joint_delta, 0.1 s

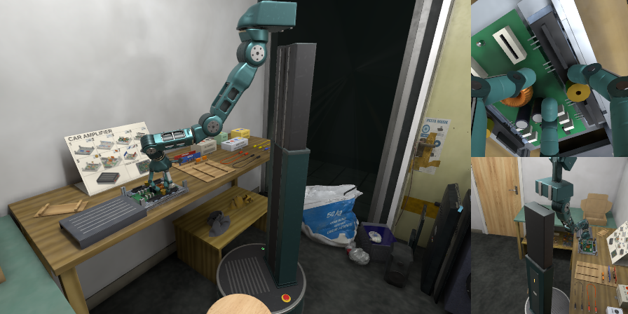R joints -9 28 57 -35 -105 -63, 497 4 889, 0 0 -100, 36 93 0, 36, tips 0 -25 152, 27 15 154, -20 12 152. Torso joints 827. Base. Camera 389 1072 1422, -20 -91 -35, -98 22 0

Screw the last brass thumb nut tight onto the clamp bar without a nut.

R498498500491521474499t500500500i496498499m496502502 B500500500
